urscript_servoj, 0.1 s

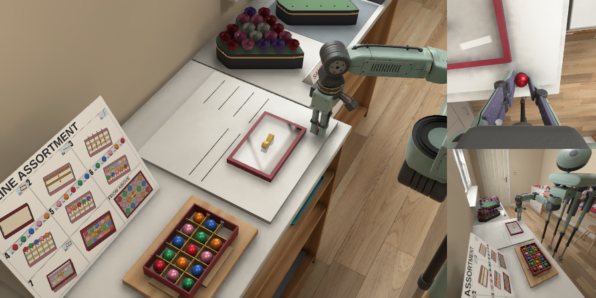R joints 95 90 -82 129 95 -97 42, 542 -188 44, 0 0 -100, -13 -99 0, 27. Torso joints 602. Base. Camera 221 900 1183, 34 -57 -75, -86 -51 0
servoj([1.6625, 1.5694, -1.4231, 2.2579, 1.6661, -1.6852, 0.7283])
rq_move(199)
set_torso([0.602])
set_base([0.000, 0.000, 0.0000])

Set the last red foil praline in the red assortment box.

servoj([1.6601, 1.5796, -1.3983, 2.2534, 1.6893, -1.6982, 0.7293])
rq_move(207)
